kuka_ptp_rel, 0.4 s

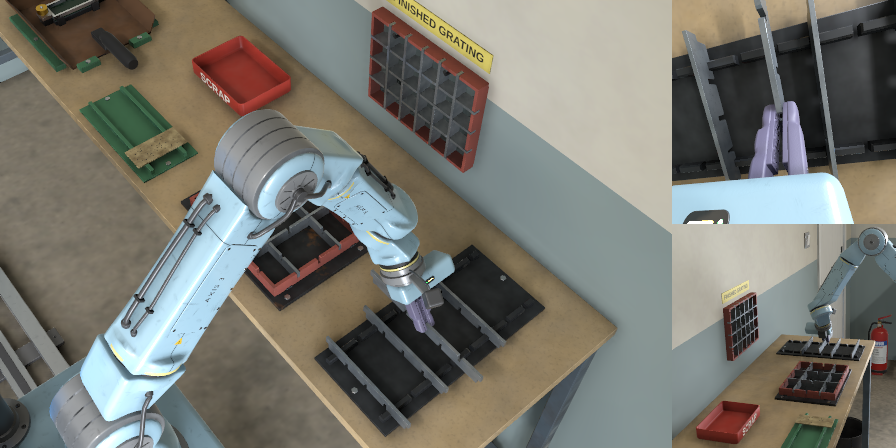R joints 3 36 5 113 -69 53 -59, 528 -106 52, 0 -54 -84, -100 1 0, 5. Torso joints 510. Base. Camera -5 -535 1145, 40 48 -78, 77 -64 0

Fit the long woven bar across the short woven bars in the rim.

PTP_REL {A1 -6.92, A2 -3.33, A3 2.91, A4 -0.38, A5 3.55, A6 8.33, A7 -0.68}
GRIP(0.0)
